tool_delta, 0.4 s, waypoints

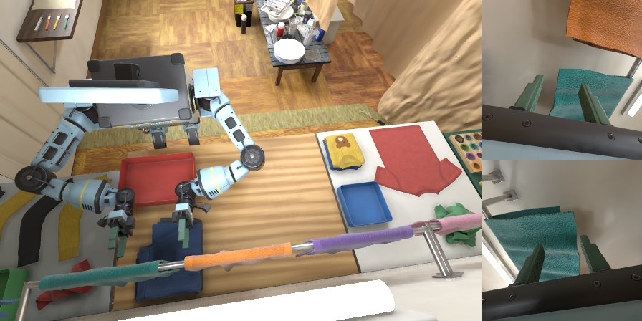R -398 826 63, 20 -33 -92, 6 94 -33, 56. L -181 842 92, 12 -30 -95, -4 -95 30, 56. Base. Camera 1835, 2 90 43, 100 -2 0

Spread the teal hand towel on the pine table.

R507507503509505498500 L479504509488500500500 B500500500
